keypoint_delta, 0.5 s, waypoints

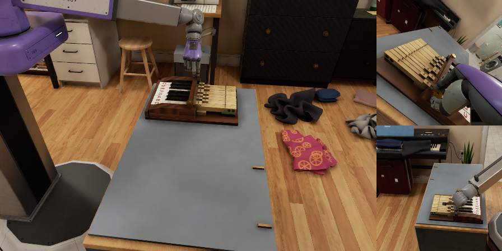R 37 560 1110, 1 100 1, -6 1 -100, 16, tips 16 32 122, 23 62 123, 7 64 123, -8 29 64, -17 31 57. Base. Camera 663, 0 61 79, 100 0 0

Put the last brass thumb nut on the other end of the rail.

R501499501512501476484500520t501509497i499494499m499493498r500499499l501500501 B500500500
